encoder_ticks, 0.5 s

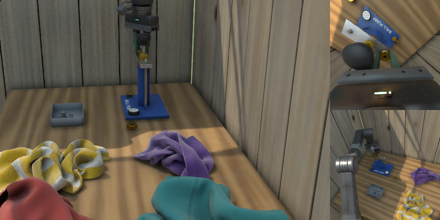R joints -24 56 36 0 89 161, 715 219 187, -1 0 -100, -68 73 1, 27. Torso joints 411. Base. Camera 550 -1298 575, 15 92 -37, 99 -16 2
1777,2686,2453,2052,3057,3877,27,411,0,0,2048

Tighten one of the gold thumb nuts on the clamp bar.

1777,2686,2452,2051,3059,3877,42,411,0,0,2048
